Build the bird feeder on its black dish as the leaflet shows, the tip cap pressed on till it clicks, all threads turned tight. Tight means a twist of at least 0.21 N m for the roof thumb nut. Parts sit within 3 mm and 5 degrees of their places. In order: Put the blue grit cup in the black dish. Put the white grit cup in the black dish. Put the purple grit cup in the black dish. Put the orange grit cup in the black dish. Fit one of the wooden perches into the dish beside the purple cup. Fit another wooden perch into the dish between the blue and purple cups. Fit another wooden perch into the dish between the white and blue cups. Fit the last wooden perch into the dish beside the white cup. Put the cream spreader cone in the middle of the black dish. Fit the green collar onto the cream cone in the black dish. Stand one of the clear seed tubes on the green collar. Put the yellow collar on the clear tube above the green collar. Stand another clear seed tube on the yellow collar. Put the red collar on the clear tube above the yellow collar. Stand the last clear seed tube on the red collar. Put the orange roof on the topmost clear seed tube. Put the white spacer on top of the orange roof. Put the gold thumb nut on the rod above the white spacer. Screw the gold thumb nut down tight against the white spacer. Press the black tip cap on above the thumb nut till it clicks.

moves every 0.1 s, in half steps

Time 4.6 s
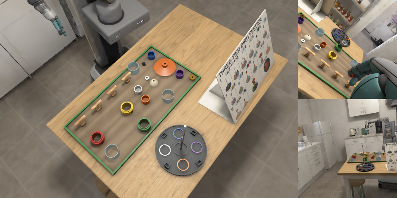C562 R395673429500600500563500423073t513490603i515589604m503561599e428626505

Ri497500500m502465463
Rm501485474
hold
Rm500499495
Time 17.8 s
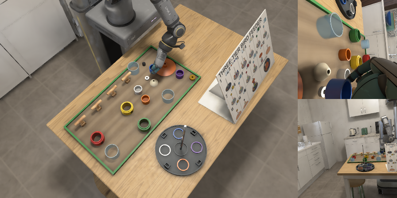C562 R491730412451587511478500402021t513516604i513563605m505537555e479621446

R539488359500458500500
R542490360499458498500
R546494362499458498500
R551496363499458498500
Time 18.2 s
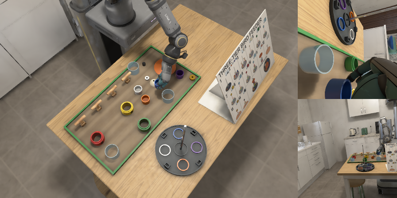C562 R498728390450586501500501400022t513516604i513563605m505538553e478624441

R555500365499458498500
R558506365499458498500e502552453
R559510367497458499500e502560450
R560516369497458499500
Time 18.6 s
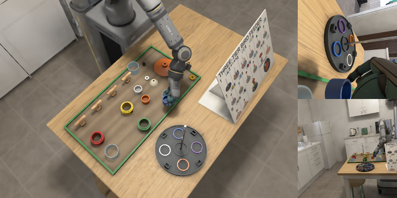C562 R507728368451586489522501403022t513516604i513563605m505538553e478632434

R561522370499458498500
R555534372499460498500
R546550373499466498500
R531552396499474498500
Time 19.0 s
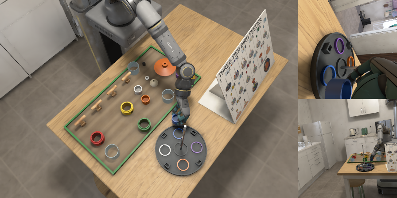C562 R516733347454586480542501409022t513516604i513563605m505538553e480646426

R518538434
R508520470
hold
hold
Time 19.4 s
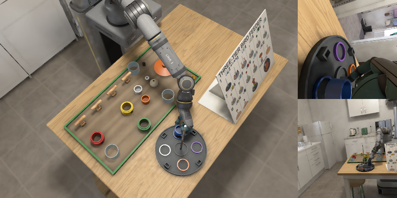C562 R518738339456586476548501412022t513516604i513563605m505538553e480656423

R500502500499498498500
hold
hold
hold
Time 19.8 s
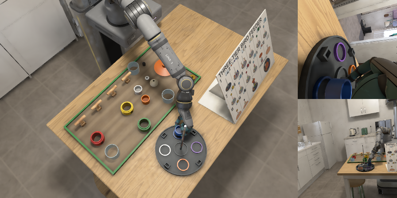C562 R518738339456587476549500413022t513516604i513563605m505538553e480655423

hold
hold
R501500502
hold
hold
R501500502
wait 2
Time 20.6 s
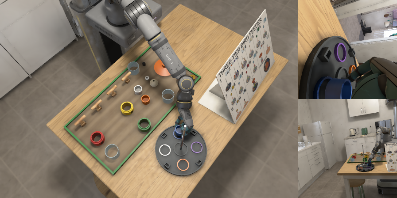C562 R518738339456587476549500413022t513516604i513563605m505538553e480655423

hold
R498502497
R495508493
R495512493
R497514495
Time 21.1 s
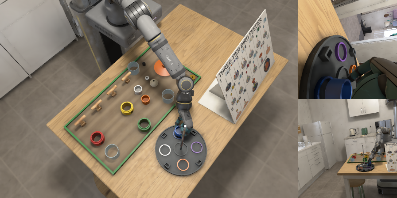C562 R518739338456587476549500413022t513516604i513563605m505538553e480657423

R499514498
R500516500
R500518500
R500518500
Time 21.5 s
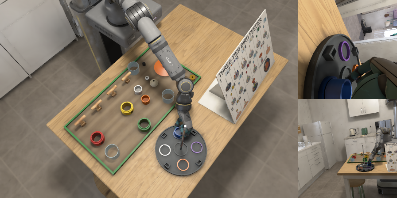C562 R518742338456587476549500413022t513516604i513563605m505538553e480659423

R500514500
hold
hold
hold
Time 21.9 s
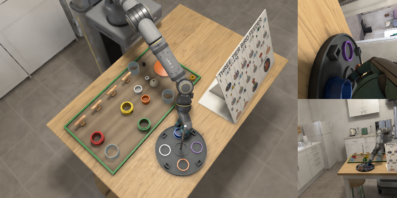C562 R518744338456587476549500413022t513516604i513563605m505538553e481660423

R498498501t501506499i500493499
Rt500502500i500498500
Rt500499500i500501500
Rt500499500
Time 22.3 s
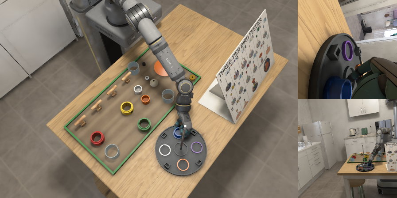C562 R518743338456587476549500413023t513515605i513564606m505538553e481660423

R500498500t500498500i500502500
R500494500t500497500i500502500
R500482500t500495500i500505500m500500501
R495466503500502500500m500499505
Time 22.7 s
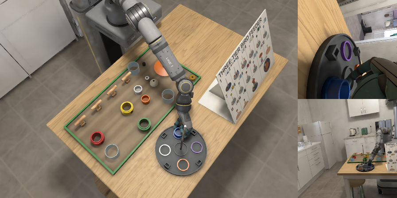C562 R518742338456587476549500413029t513511605i513568606m505538553e481659423

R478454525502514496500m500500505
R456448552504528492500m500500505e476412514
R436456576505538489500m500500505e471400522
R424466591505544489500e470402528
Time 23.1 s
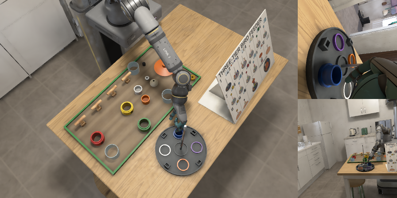C562 R511735346457589483537500407031t513509605i513570606m505537560e478647425

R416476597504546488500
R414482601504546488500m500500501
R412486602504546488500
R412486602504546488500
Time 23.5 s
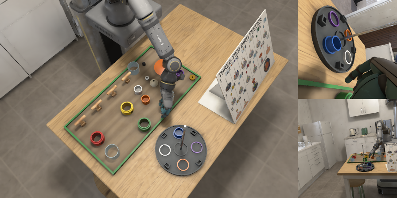C562 R498732362461592494513499401031t513509605i513570606m505537562e474633431

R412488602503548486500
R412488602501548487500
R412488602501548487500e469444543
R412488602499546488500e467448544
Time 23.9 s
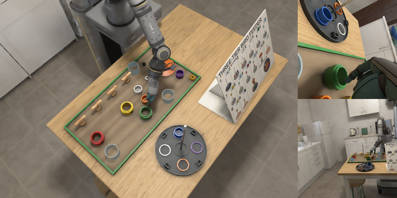C562 R484730379468595504487499401031t513509605i513570606m505537562e470623438

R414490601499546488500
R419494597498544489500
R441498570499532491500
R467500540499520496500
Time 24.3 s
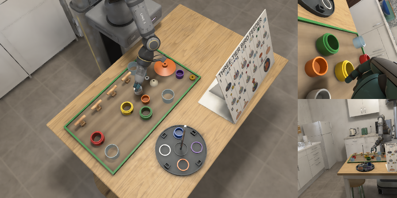C562 R472729393476597508467499406031t513509605i513570606m505537562e465616445

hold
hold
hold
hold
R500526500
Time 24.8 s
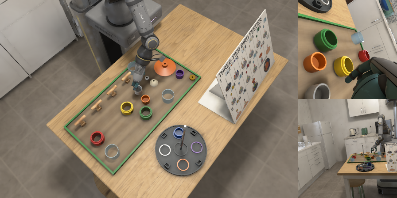C562 R472729394476597509464500407031t513509605i513570606m505537562e465616445

R500552500
R500568500
R502566499
R500554500
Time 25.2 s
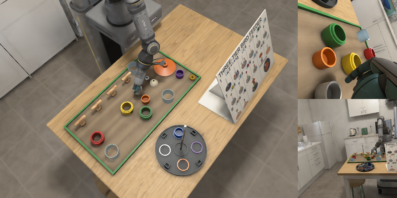C562 R472738394476597509464500407031t513509605i513570606m505537562e468621439

R500538500
R500522500
hold
hold
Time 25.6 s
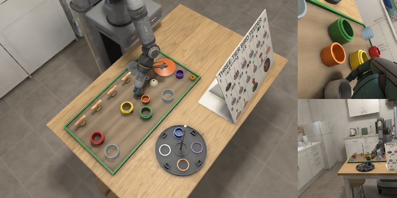C562 R471743394476597509464500407031t513509605i513570606m505537562e470624436

hold
R500500500
hold
Rt500505500i500496500
hold
Rt500505500i500495500
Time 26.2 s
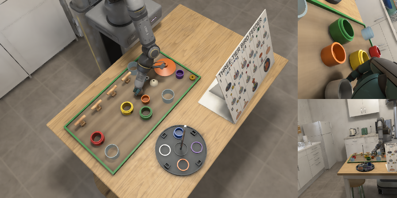C562 R471743394476597509464500407026t513513605i513566606m505537562e470624436

Rt500504500i500495500
Rt500504500i500494500
Rt500501500i500498500
Rt500505499i501495499m500500499
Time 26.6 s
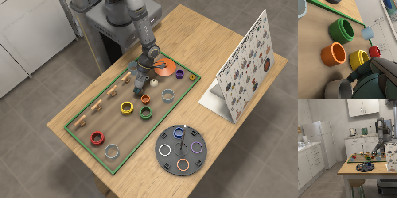C562 R471743394476597509464500407023t513514605i513564606m505537562e470624436

Rt500508498i501492498m500500497
R502494499
R500482500t500509499i500492499m500500497
R508458487500494500500t501509499m500500497
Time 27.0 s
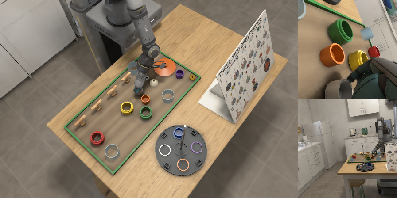C562 R472742394476597509464500407022t513515604i513563605m505537558e470624437

R519428465500484500500
R535406442500476500500i501491499m500500497
R548396426500470500500
R546412432500474500500
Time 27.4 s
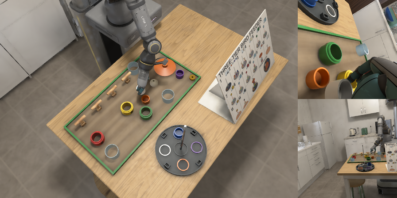C562 R477728385475597506476500403022t513515604i512563606m505537555e466618443

R532442454500482500500m500500498
hold
hold
hold
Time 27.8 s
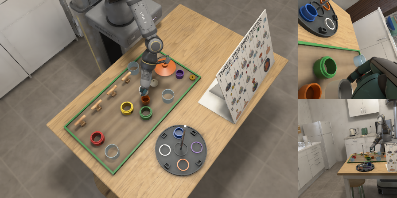C562 R480723381475597504482500402022t513515604i512563606m505537553e465616445

hold
B501499500
B507495500
B517487500
B529478500
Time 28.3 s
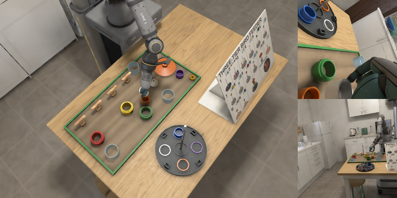C562 R481722378475597504482499402022t513515604i512563606m505537553e466616441

B539471500
B546467500
B548465500
B546466500
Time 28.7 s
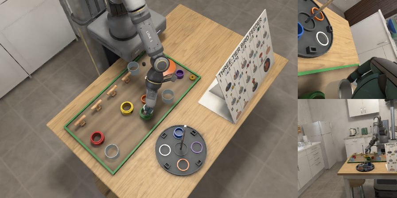C562 R486723355475597504482500402022t513515604i512563606m505537553e471616419

B540470501
B530478501
B518487500
hold
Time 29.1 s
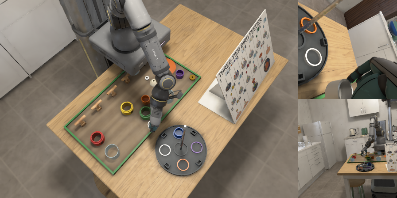C562 R490723339475597505482500402022t513515604i512563606m505537553e475616404

hold
hold
hold
hold
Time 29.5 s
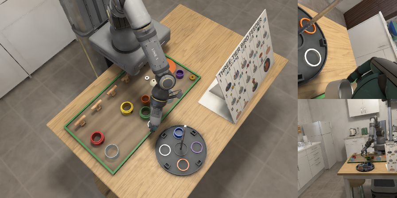C562 R490723339475597504482500402022t513515604i512563606m505537553e475616403

R515516473
R530534448
R544554426
R550564422500502500500
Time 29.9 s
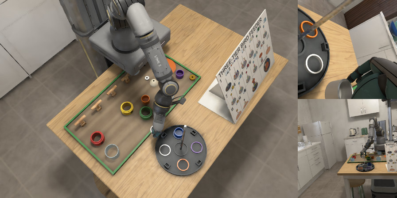C562 R494727333475597505482500402022t513515604i512563606m505537553e477621398

R551566419
R548562421
R534546443
R519526468
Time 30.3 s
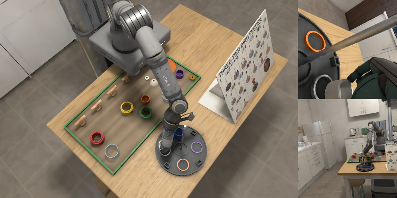C562 R501737321474597505481500402022t513515604i512563606m505537553e482634388

hold
R502502496
hold
hold
R500508500
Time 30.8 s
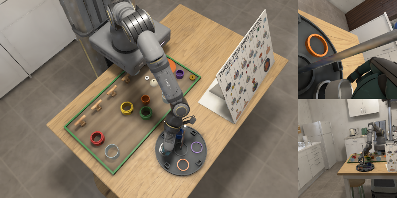C562 R502738320475597505481500402022t513515604i512563606m505537553e483636387

R500516500
R500522500
R500522500
R500520500
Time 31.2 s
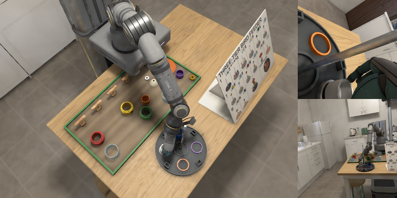C562 R502741320475597505481500402022t513515604i512563606m505537553e484637386

R500518500
R500514500
hold
hold
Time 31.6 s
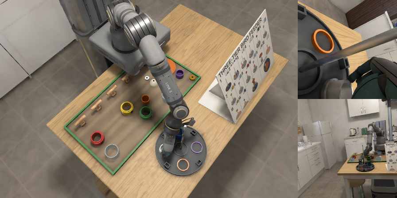C562 R502743320475597505481500402022t513515604i512562606m505537553e485639386

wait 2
R500498500t501507499i501494499m500501499
Rt500502500i500498500m500501500
Rt500499500i500501500m500499500
R500498500t500499500i500501500m500499501
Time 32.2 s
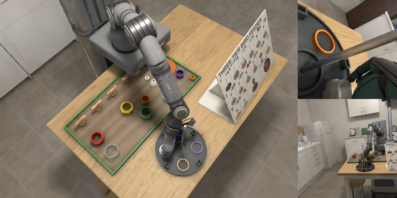C562 R502743320475597505481500402024t513514605i512564606m505537553e485639386

Rt500498500i500502500
R500496500t500497500i500502500
R500482500t500494500i500506500m500500501
R502468506501498502500t500496500m500500504
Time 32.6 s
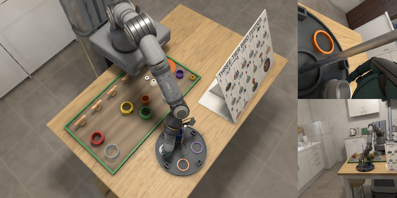C562 R502742320475597505481500402030t513510605i512568606m505537554e485638386

R508456536501492504500t500498500m500500505e490456524
R518452572502484506500i500501500m500500505
R524460605501476509500m500500505
R529470623501472509500
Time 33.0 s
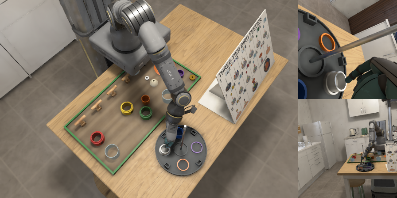C562 R505735331471596502490500400032t512509604i512570606m505536561e484630391

R530482632501472512500
R532488635501472512500
R532490635501472512500
R531490637501472512500
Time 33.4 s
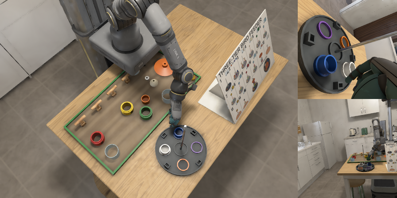C562 R510733352466594497506499400032t513509605i512570606m505537562e487622401

R531492637501472512500e514472549
R531492637501474512500e515478546
R531492637500474510500e516482545
R531492637500472510500
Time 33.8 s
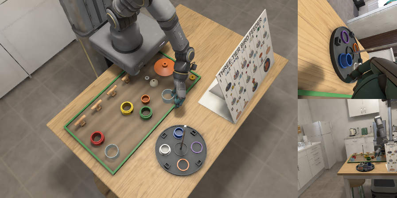C562 R514731374461592491521499402032t513509605i512570606m505537562e489618409

R530492635498472511500
R530492635498472511500
R530492635498472511500
R530492635498472511500
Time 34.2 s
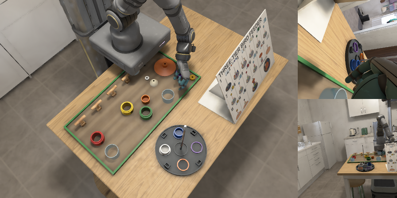C562 R519730395458589483536499407032t513509605i512570606m505537562e493616417

R530496635498472511500
R527498627497474509500
R520500593497482507500
hold
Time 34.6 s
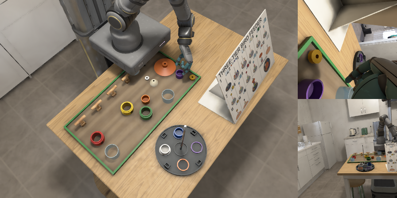C562 R523730414457587476548500412032t513509605i512570606m505537562e499618423

R504500519
hold
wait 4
R499500496
hold
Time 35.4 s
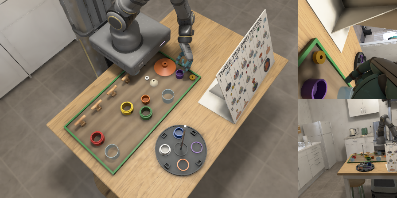C562 R523730415456587476549500413032t513509605i512570606m505537562e500619424

hold
hold
hold
R501526497e523522487
R501552497
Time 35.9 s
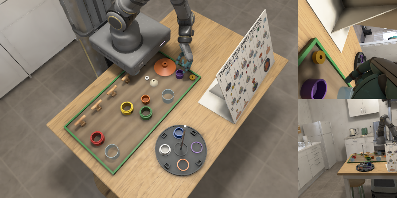C562 R523730415456587476549500413032t513509605i512570606m505537562e501619424

R501568497
R499566498
R499552498
R497536499
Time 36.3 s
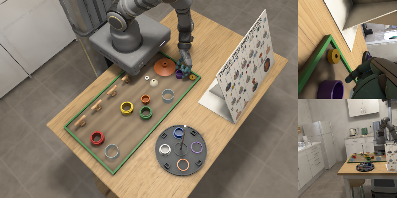C562 R523741415456586476549500413032t513509605i512570606m505537562e509628422

R499522498
hold
hold
hold
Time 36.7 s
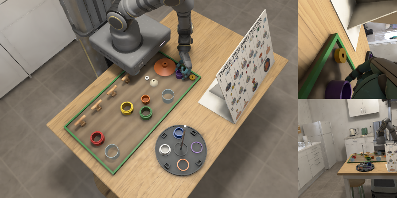C562 R523744415456587476549500413032t513509605i512570606m505537562e511630421

hold
Rt500505500i500496500
hold
Rt500505500i500496500
Rt500504500i500494500
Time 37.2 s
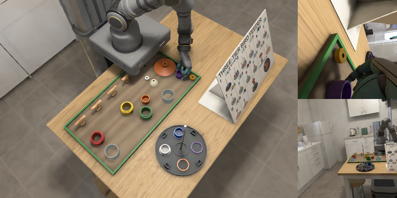C562 R523743415456587476549500413025t513513605i512566606m505537562e511630421

Rt500504500i500494500
Rt500504500i500493500
Rt500503499i500496499
Rt500507499i501492498m500500498
R500492500t500509499i501492498m500500497
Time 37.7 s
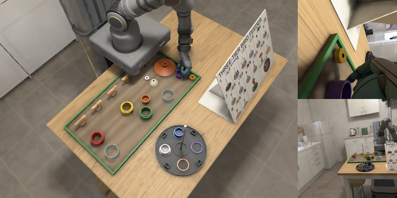C562 R523743415456587476549500413022t513514604i512562605m505537562e511630421

R500482500i501491499
R505462482500498500500t501510499m500500497
R513442448500494500500
R521436410500492500500i501491498m500500497
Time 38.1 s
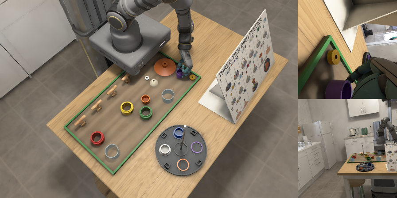C562 R524739413457587475550500413021t513515605i512562606m505537558e507626421

R527448380500490500500
R527466363500490500500
R524482352500488500500t500508498m500500498e461490457
R519490348500488500500e467500452
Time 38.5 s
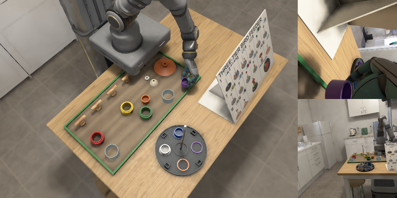C562 R529732393458587473554500416022t513515605i512562605m505537556e498620417

R516496346500488500500
R513498346499488498500t500509499m500501498
R508500346499488498500
R506502346499490498500
